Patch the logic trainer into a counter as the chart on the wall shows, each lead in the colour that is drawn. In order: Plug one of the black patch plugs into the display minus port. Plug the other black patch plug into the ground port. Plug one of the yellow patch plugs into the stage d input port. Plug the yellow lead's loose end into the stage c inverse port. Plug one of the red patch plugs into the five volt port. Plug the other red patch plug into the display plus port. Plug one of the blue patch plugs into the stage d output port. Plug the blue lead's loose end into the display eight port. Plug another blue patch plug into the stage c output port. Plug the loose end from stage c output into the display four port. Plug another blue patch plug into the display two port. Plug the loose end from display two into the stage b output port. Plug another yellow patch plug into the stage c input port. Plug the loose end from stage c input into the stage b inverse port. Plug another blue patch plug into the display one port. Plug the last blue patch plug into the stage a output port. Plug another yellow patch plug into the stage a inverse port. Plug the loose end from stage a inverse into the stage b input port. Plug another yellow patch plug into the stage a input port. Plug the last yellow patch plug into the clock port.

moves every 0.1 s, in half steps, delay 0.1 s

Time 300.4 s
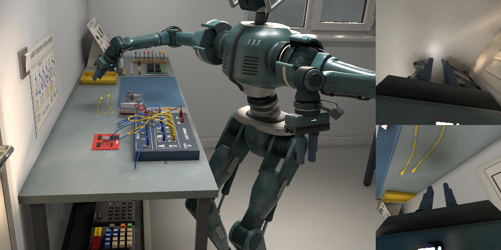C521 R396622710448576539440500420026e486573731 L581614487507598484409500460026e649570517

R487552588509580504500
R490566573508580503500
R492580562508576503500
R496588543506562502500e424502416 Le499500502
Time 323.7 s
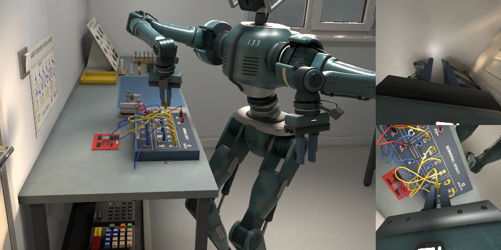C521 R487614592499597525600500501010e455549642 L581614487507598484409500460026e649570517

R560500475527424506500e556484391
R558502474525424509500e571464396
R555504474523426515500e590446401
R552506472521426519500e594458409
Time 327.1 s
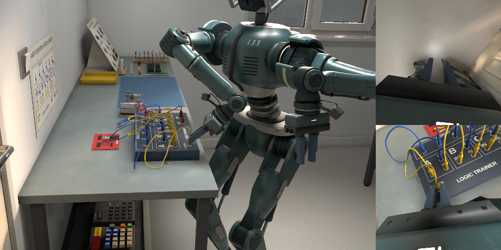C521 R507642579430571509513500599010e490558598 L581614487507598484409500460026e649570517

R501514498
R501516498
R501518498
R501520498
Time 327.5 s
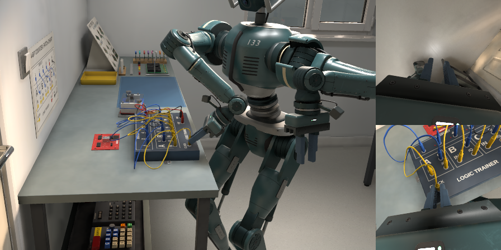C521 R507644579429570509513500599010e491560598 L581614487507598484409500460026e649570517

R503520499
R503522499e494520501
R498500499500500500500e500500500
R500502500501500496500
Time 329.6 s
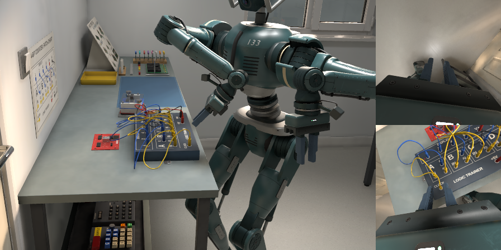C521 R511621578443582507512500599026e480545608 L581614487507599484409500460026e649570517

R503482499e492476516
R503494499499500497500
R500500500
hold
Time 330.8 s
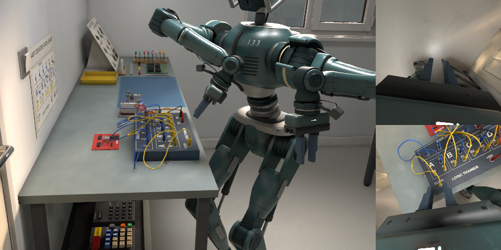C521 R511617578448585506513500599026e479542610 L581614487507598484409500460026e649570517

done
